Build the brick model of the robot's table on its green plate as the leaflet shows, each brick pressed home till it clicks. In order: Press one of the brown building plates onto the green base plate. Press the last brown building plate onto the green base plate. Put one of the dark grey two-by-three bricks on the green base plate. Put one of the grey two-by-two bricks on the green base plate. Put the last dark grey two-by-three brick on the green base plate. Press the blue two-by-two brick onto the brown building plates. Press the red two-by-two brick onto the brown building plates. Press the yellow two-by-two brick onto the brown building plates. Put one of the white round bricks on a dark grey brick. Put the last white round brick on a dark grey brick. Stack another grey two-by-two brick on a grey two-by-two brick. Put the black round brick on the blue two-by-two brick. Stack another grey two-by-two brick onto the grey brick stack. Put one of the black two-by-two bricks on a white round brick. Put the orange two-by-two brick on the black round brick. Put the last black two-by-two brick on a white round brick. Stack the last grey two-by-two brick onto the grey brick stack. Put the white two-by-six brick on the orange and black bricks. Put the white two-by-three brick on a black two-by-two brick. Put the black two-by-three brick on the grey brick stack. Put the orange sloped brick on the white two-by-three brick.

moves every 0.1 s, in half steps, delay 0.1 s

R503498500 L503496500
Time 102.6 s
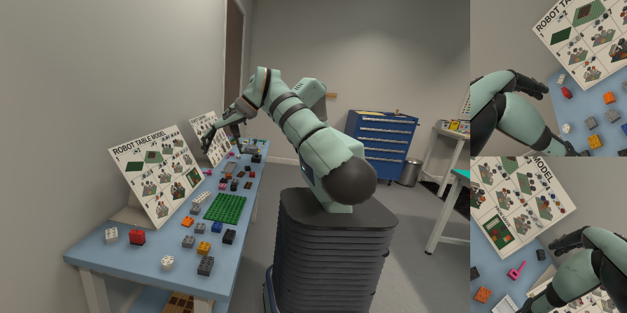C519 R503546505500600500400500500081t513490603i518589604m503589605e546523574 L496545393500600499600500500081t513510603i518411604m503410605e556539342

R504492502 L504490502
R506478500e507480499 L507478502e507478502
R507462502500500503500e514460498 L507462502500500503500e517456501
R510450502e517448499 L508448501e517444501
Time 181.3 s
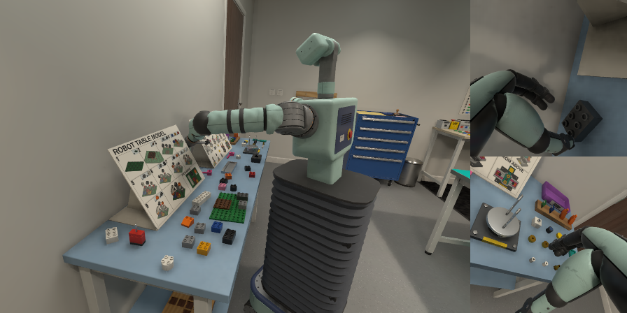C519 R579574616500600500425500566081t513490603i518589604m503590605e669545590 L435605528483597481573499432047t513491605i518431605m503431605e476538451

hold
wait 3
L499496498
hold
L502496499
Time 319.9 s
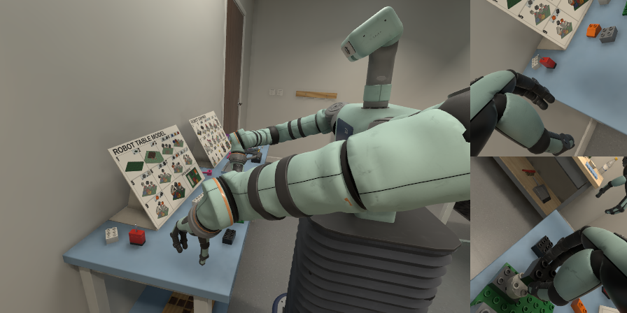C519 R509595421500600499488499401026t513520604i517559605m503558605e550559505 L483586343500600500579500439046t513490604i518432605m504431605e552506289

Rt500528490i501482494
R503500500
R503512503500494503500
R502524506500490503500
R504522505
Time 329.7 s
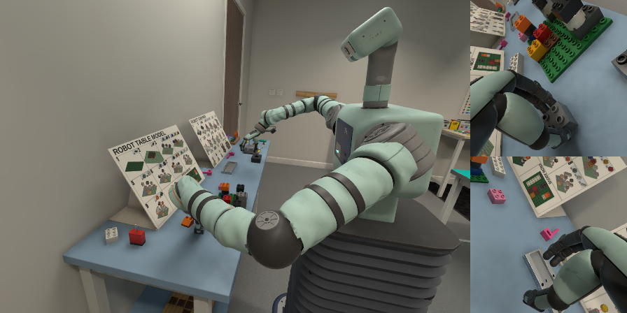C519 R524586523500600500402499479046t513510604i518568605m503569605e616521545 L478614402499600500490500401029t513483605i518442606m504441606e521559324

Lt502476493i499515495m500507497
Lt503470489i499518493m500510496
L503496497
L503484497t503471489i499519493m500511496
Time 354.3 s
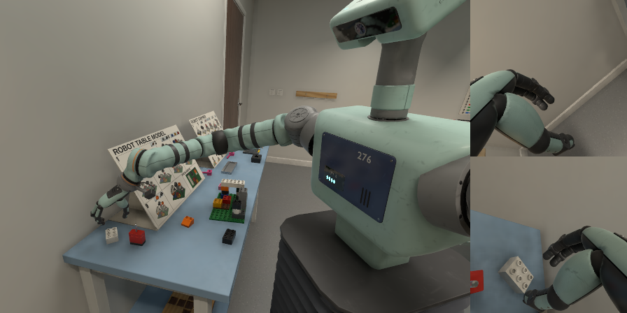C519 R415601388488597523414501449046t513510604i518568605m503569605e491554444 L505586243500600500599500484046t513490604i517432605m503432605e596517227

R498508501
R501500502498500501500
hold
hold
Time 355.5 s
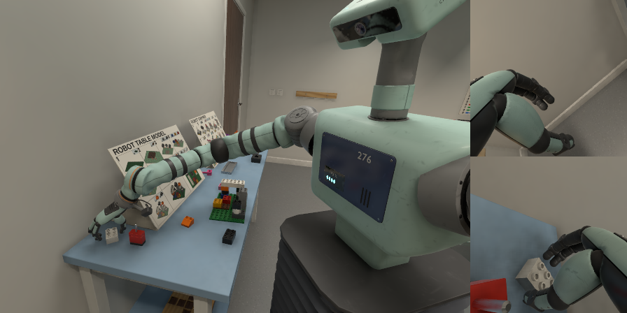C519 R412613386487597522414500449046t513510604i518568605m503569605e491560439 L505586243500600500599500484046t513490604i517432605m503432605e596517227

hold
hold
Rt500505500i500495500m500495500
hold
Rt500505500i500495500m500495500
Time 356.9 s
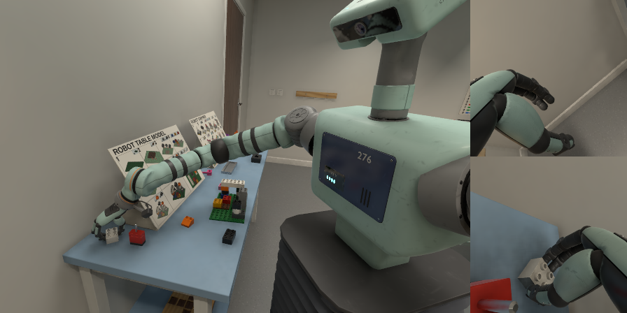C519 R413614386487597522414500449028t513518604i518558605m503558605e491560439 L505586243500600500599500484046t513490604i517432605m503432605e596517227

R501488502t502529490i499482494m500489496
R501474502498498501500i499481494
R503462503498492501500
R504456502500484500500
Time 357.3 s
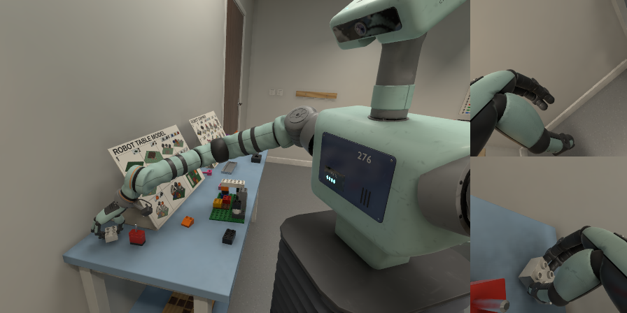C519 R412611386486597522414500448026t513520604i517558605m503558605e491559440 L505586243500600500599500484046t513490604i517432605m503432605e596517227

R503448503500476500500
R503438503500470500500
R504434502500468500500
R506434500500466500500
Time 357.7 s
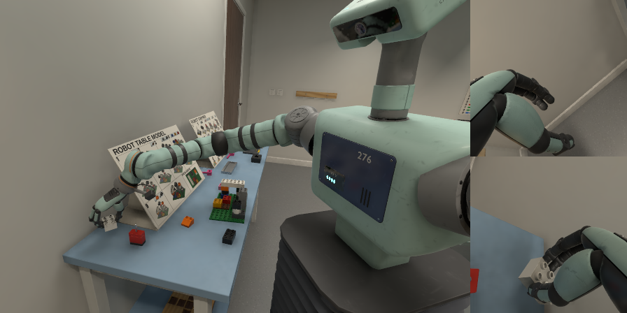C519 R413601386482596519425499434026t513519604i517558605m503558605e491553445 L505586243500600500599500484046t513490604i517432605m503432605e596517227

R511434501500466500500
R521438498499466498500
R532446494499466498500
R543454492500466500500
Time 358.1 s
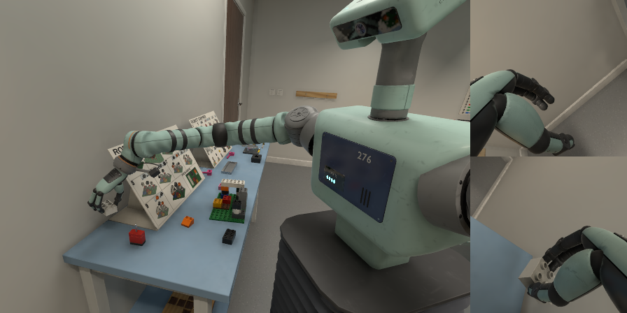C519 R415587386478596514444499417026t513519604i517558605m503558605e491547449 L505586243500600500599500484046t513490604i517432605m503432605e596517227

R553468489500468500500
R559480487500468497500
R561490485500466497500
R564498486499466498500t504529489
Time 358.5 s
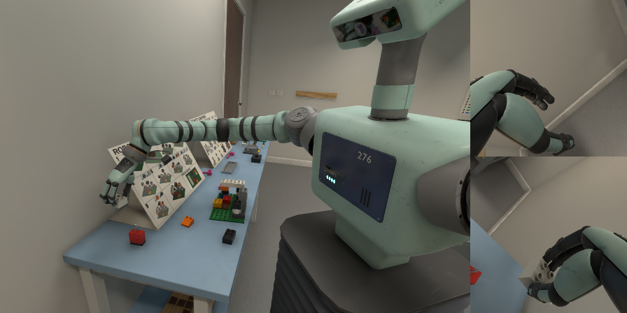C519 R426580383475596509467500406026t513519604i517557605m503558605e493544454 L505586243500600500599500484046t513490604i517432605m503432605e596517227

R564500486500466500500
R564502486502466499500
R564502486500466497500
R564502486500466497500
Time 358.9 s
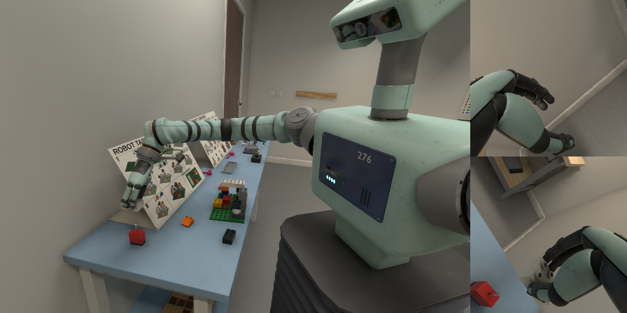C519 R439580379473596502492500400026t514520604i517558605m503558605e496544458 L505586243500600500599500484046t513490604i517432605m503432605e596517227

R562502484499466498500
R562502484499466498500
R558502488502468499500
R551500489502474499500
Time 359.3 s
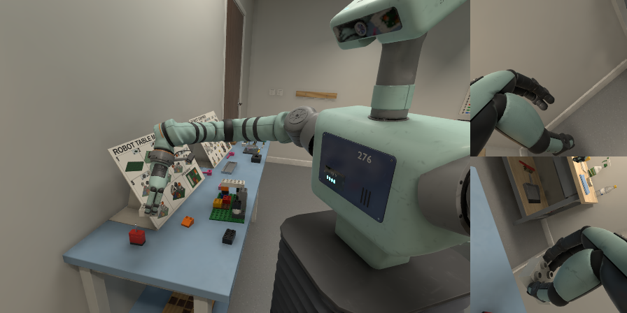C519 R453580375473596495518500402026t514520604i517558605m503558605e497546460 L505586243500600500599500484046t513490604i517432605m503432605e596517227

R540500492499480498500
R530500495499484498500
R519500497502490499500
hold
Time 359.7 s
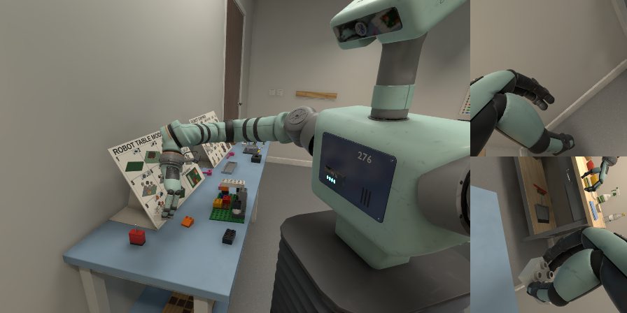C519 R462581373475596491534500406026t514520604i517558605m503558605e498546461 L505586243500600500599500484046t513490604i517432605m503432605e596517227

R504498499499498498500
hold
hold
B497498495
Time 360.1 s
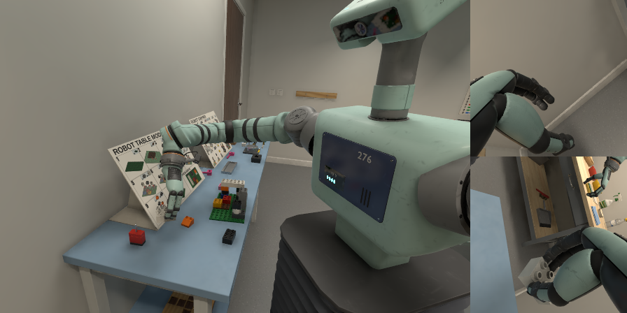C519 R463581372476597490536500407026t514520604i517558605m503558605e498547460 L505586243500600500599500484046t513490604i517432605m503432605e596517227

B489493482
B479487464
R508494512 B470482450
Rt502528489 B466479444
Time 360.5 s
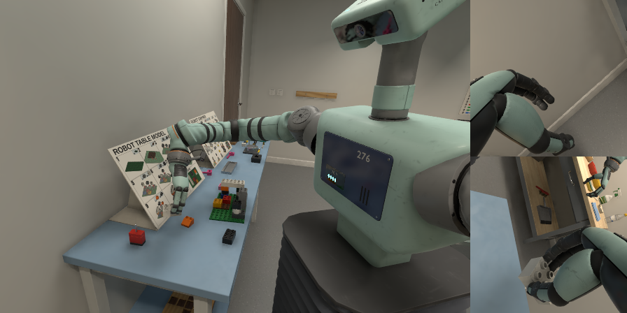C519 R466582382476597492531500405026t514520604i517558605m503558605e508546470 L502587251501600501598499478046t513490604i517432605m503432605e593517231

B466479445
B472482454
B482488469
B492494485
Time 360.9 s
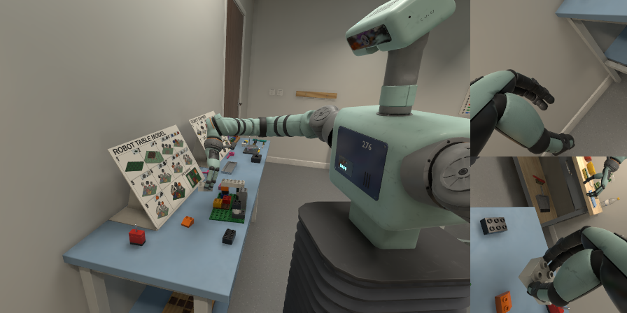C519 R485581416474596495515499401026t514520604i517558605m503558605e537547493 L499585280500600499593500463046t513490604i517432605m503432605e583517243

B493493486
B486486472
B478478456
B473473446
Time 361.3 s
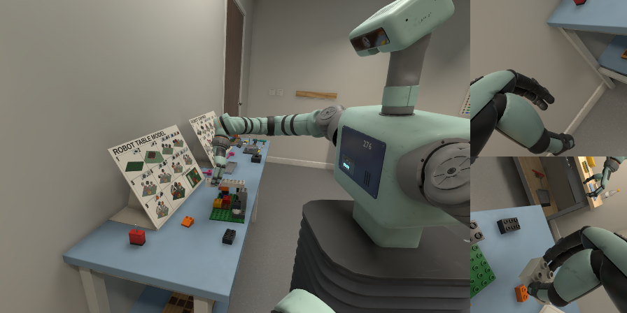C519 R489582425475597498508501400026t513520604i517558605m503558605e550547501 L494588289501600501590499457046t513490604i517432605m503432605e578518249

B472472444
L505496503 B475474450
B481480461
B489490478
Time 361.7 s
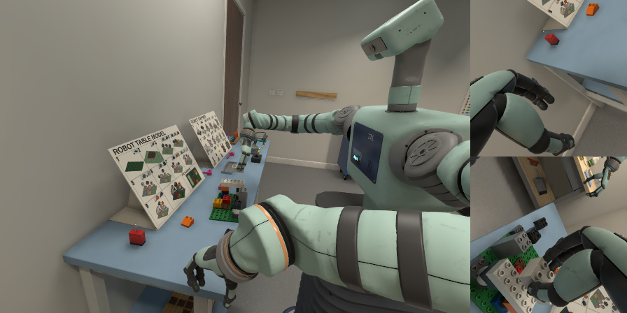C519 R514581458473596501492499400026t513520604i517558605m503558605e582547520 L496585323500600499582500443046t513490604i517432605m503432605e570517267

hold
hold
hold
hold
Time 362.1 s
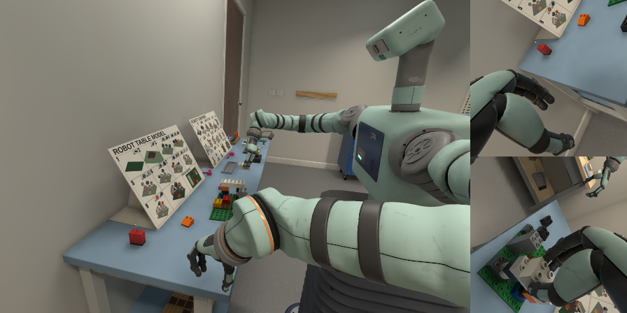C519 R518581462474597503488500401026t513520604i517558605m503558605e590547523 L495586328501600500580499440046t513490604i517432605m503432605e568518271

hold
hold
Rt501528490
hold
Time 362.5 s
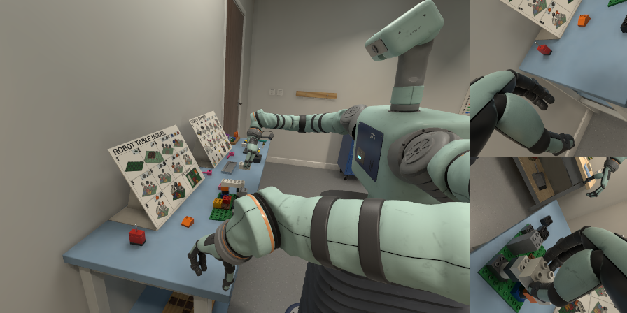C519 R518581463474596503488500401026t513520604i517558605m503558605e590547524 L496586328500600500580500440046t513490604i517432605m503432605e568517271

hold
R502498499
R501498486
R498502470
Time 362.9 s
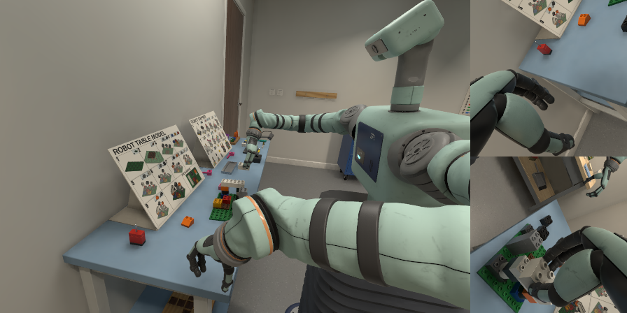C519 R518581462474597503488500401026t512520604i517558605m503558605e590547523 L495586328500600500580500440046t513490604i517432605m503432605e568517271

R491504452
R486506436
R483510420
R484512409
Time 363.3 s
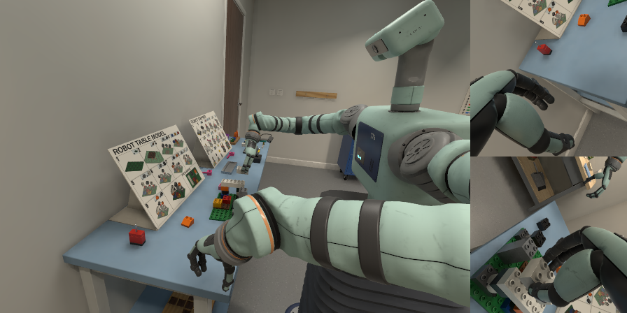C519 R515583452474597503488500401026t512520604i517558605m503558605e583549519 L495586328500600500580500440046t513490604i517432605m503432605e568517271

R483512405500502500500
R482510408
R486510418
R489512434
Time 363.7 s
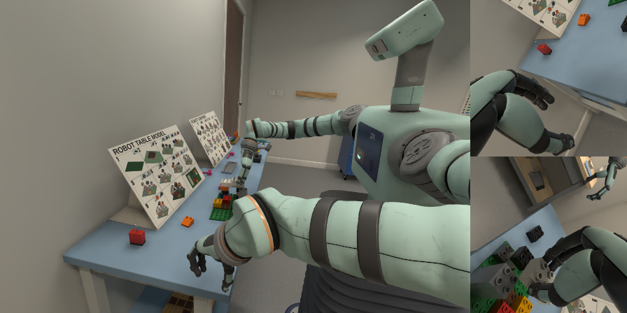C519 R511586431475597504488500401026t512520604i517558605m503558605e570553508 L495586328500600500580500440046t513490604i517432605m503432605e568517271

R495518460
R499518483
R500512494
hold
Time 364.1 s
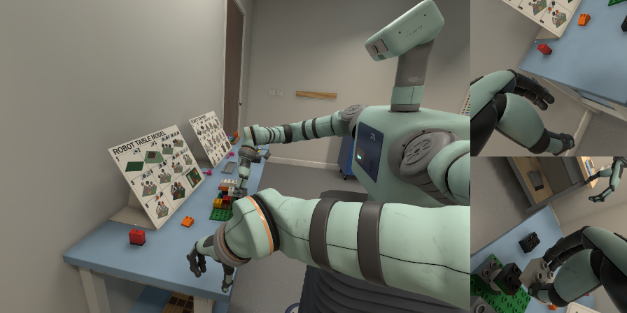C519 R509590421475597503488500401026t512520604i517558605m503558605e565556500 L495586328500600500580500440046t513490604i517432605m503432605e568517271

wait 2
Rt503529490
R504496502
hold
R503496503
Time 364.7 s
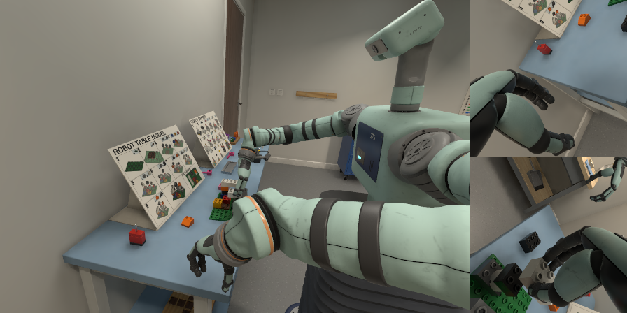C519 R509591421474597503488500401026t512520604i517558605m503558605e565556500 L495586328500600500580500440046t513490604i517432605m503432605e568517271

hold
hold
R504512505499498498500
R504524507499496496500
R504522505
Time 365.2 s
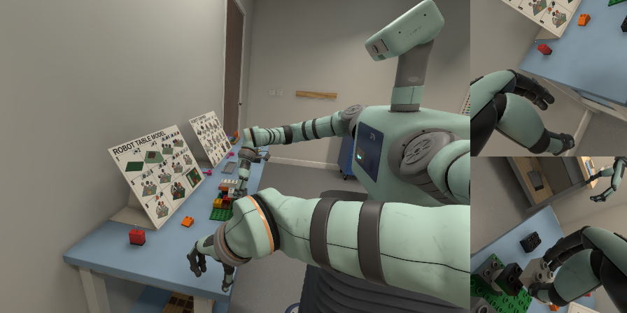C519 R509592421475597503488500401026t512520604i517558605m503558605e565557500 L495586328500600500580500440046t513490604i517432605m503432605e568517271

R503516500
R503510500
R504506499
R504502502t504529489
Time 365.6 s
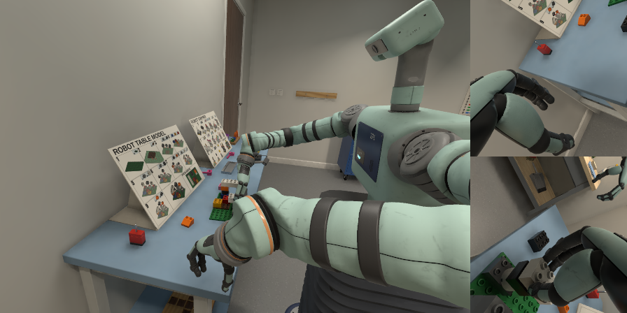C519 R509597422476597502489500401026t512520604i517558605m503558605e566559500 L495586328500600500580500440046t513490604i517432605m503432605e568517271

R502500506
R500500506
R498498504
R498498501
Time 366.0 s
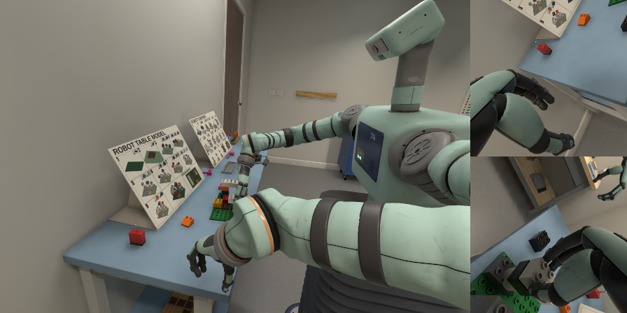C519 R509597422476597502490500401026t513520604i517558605m503558605e566560500 L495586328500600500580500440046t513490604i517432605m503432605e568517271

R502500499
R503506500
R503510503
R503514503
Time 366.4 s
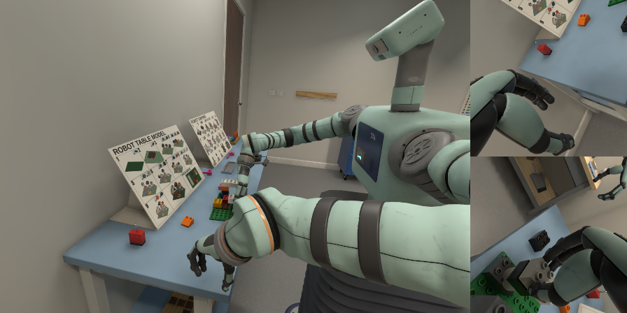C519 R509597422476597502489500401026t513520604i517557605m503558605e566560499 L495586328500600500580500440046t513490604i517432605m503432605e568517271

R503516503
R503512503
hold
R501504502
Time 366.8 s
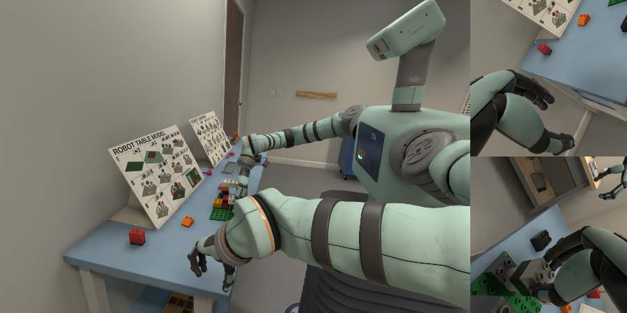C519 R509598422476597502489500401026t512520604i517557605m503558605e567561499 L496586328500600500580500440046t513490604i517432605m503432605e568517271

R501498502
R503498503
R503498503
hold
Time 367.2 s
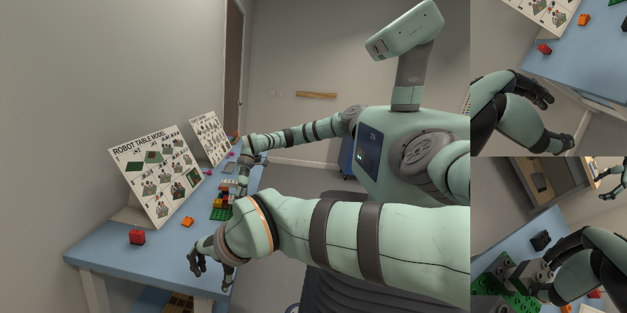C519 R509598422476597502489500401026t513520604i517557605m503558605e566560499 L495586328500600500580500440046t513490604i517432605m503432605e568517271

hold
Rt502515496i500490497m500495498 L504500517500498500500
Rt500499500i500499500m500499500 L507504536500494500500
Ri500501500m500501500 L510510555500492500500
R503496503t500499500i500501500m500501500 L510514570500490500500
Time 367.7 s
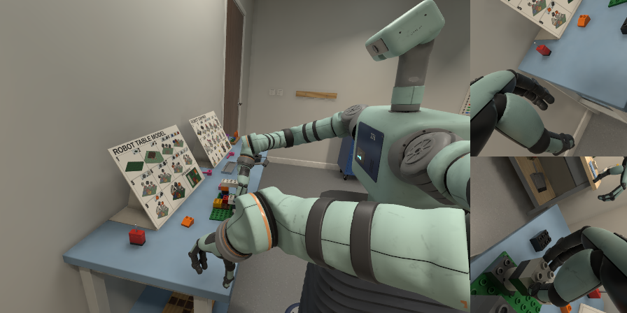C519 R509598422476597502489500401027t512519604i518558605m503559605e566560500 L496587331501600500581499441046t513490604i517432605m503432605e567519271

R503484503t500499500i500502500m500502500 L513518586500486500500
R502470506t500498500i500502500m500502500 L514520598500484500500
R508464522500508500500t500492500i500508500m500508500 L513520602501484502500
R515466542500518497500i500508500 L514520603501484502500
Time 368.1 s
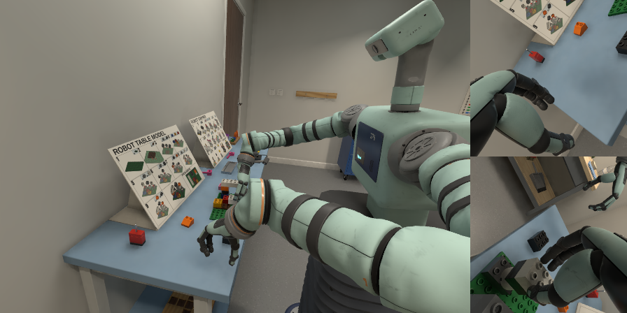C519 R509595422476597502489500401032t512517604i518561605m503561605e566558500 L498591349501600500586499450046t513490604i517432605m503432605e557533276

R520476561499526496500e535488544 L515520602500484500500
R524484574498530494500i500502500 L515520602498484501500
R527490582496532493500 L514522603498484501500
R527492582496534493500 L513522599500484500500
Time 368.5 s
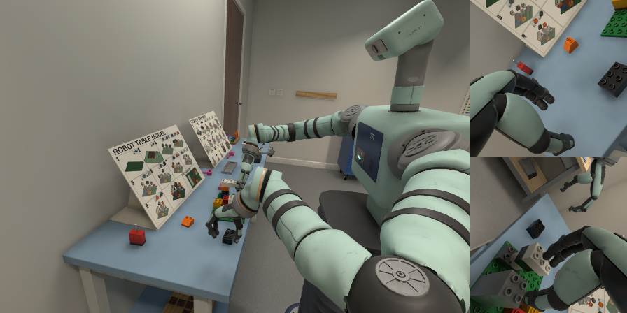C519 R513590435480598506471500404046t512510604i518568605m503568605e573555510 L500597372500600500592500461046t513490604i517432605m503432605e542549290

R526494580498534494500 L513520586500486500500
R526494580498532494500 L511518569501488502500
R526494580498532494500t500501500 L509518545501492502500
R525492579498534494500 L507518523
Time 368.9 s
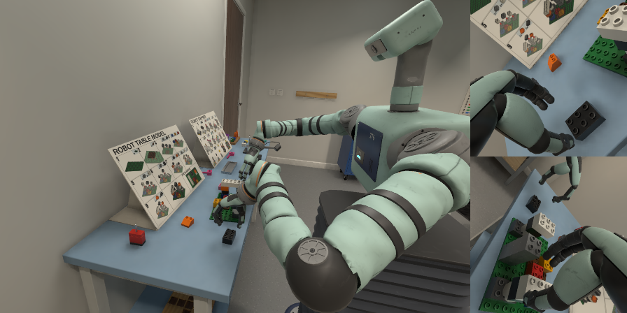C519 R519589453486599507448499415047t512509604i518568605m503568605e587550521 L502602391500600500596500471046t513490604i517432605m503432605e534560309

R525492579498534494500 L503512510
R525494579496532493500
R526494580495532494500
R526494580496534495500
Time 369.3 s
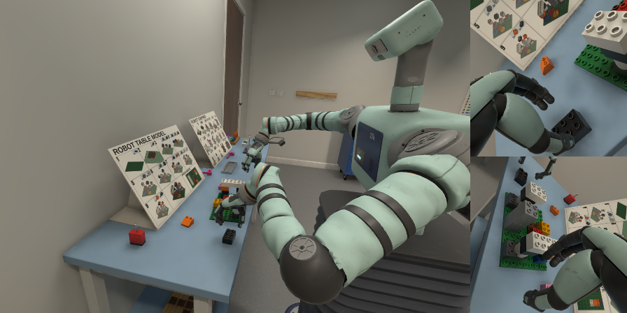C519 R524588471493599507428500431046t512510604i518568605m503568605e602542529 L503605395500600500596500472046t513490604i517432605m503432605e533563313

R526494580496534495500
R524492582495532497500
R524492582496532498500
R525494576496532498500
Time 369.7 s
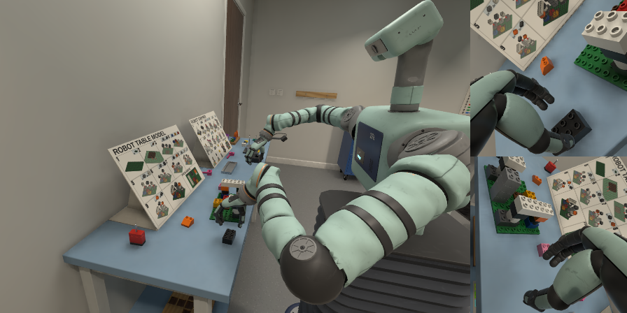C519 R530587490497600504413499452046t512510604i518568605m503568605e616532532 L503605395500600500596500472046t513490604i517432605m503432605e533563313

R523494567496528498500
R519494557497524497500
R515494542497518497500
R512494529499512498500
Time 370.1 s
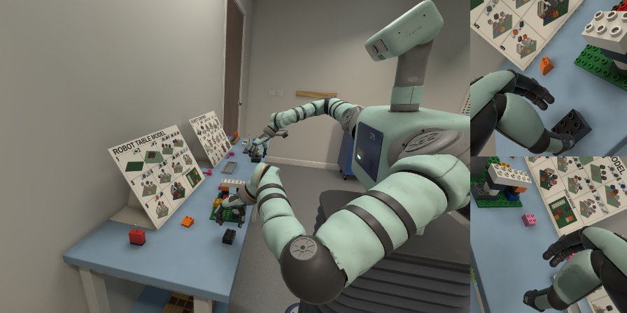C519 R534586505499600501404500472046t512510604i518568605m503568605e624522532 L503605395500600500596500472046t513490604i517432605m503432605e534563313

R504496515500508500500
R503496503
R503496497500500500500
hold
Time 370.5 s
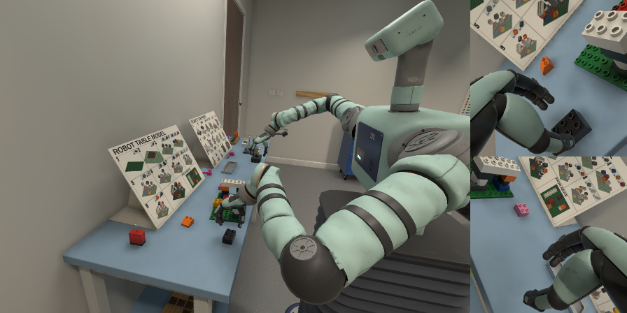C519 R535586510500600500402500478046t512510604i518568605m503568605e626519531 L503605395500600500596500472046t513490604i517432605m503432605e533563313

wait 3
R502496496 L502496496
R500496494
L500498497
hold
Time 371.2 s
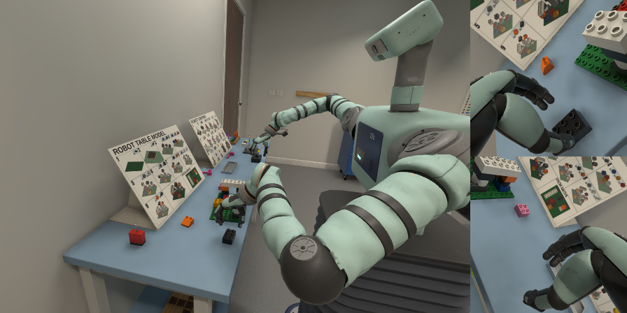C519 R536586509500600500403500478046t512510604i518568605m503568605e626519531 L503604395500600500596500472046t513490604i517432605m503432605e534563313

hold
hold
L502506499500498500500
L503518500
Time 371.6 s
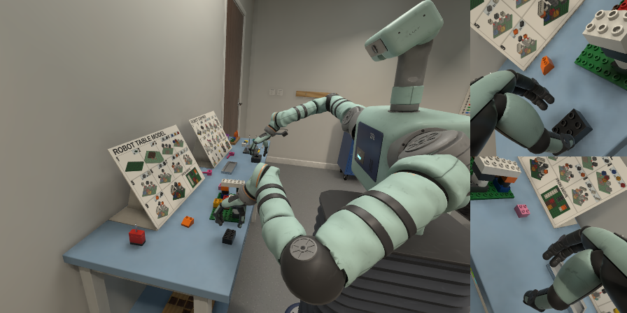C519 R535586509500600500403500478046t512510604i518568605m503568605e626519531 L503605395500600500596500473046t513490604i517432605m503432605e534563313

L503528500
L502534499
L500530497
L500520497
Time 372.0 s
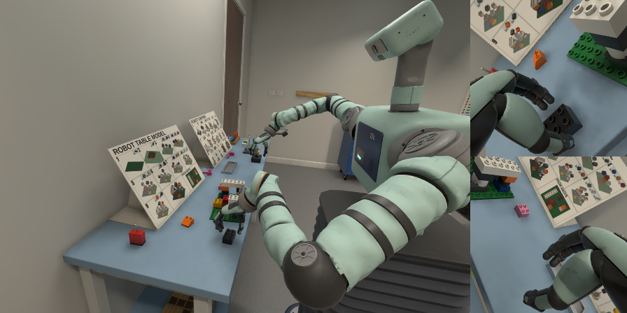C519 R535586509500600500403500478046t512510604i518568605m503568605e626519531 L503612395500600500596500473046t513490604i517432605m503432605e535566314

L502508499
L502500499
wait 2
Lt500495500i500505500m500505500
hold
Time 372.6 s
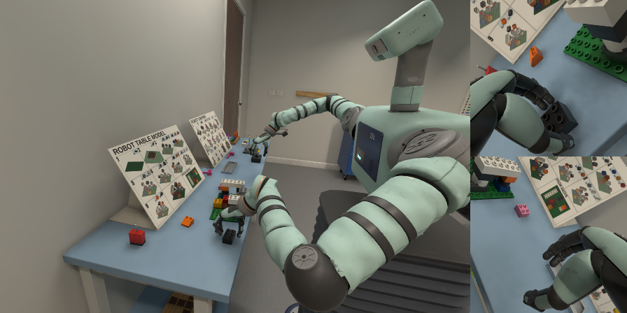C519 R535586509500600500403500478046t512510604i518568605m503568605e626519531 L503614395500600500596500473046t513490604i517432605m503432605e536568314

Lt500495500i500505500m500505500
Lt500496500i500505500m500505500
Lt500496500i500505500m500505500
Lt500496500i500505500m500505500
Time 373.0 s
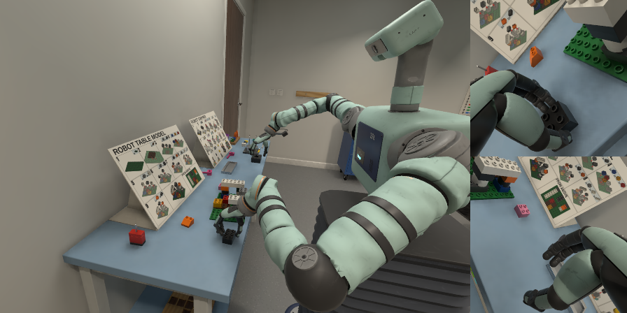C519 R535586509500600500403500478046t512510604i518568605m503568605e626519531 L503614395500600500596500473035t513485604i517438605m503438605e536568314

Lt500496500i500505500m500505500
Lt499500500i501500500m500500501
Lt501489498i500506499m500503499
Lt502478494i500513496m500506497
